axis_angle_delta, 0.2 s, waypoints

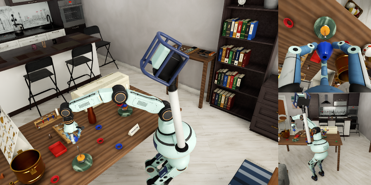R 621 109 248, 1 -1 -100, 76 66 0, 43, tips 0 -30 146, 27 15 146, -25 13 146. Base. Camera 191 1180 1230, -3 -85 -52, -100 7 -6

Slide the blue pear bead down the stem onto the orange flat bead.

position: 0.1 0.0 0.0; rotation: -0.37 -0.92 -0.13 0.1; gripper: 2.8; thumb: -0.1 1.4 -0.5; index: -1.1 -0.8 -0.5; middle: 1.3 -1.0 -0.6
base: 0.0 0.0 0.0
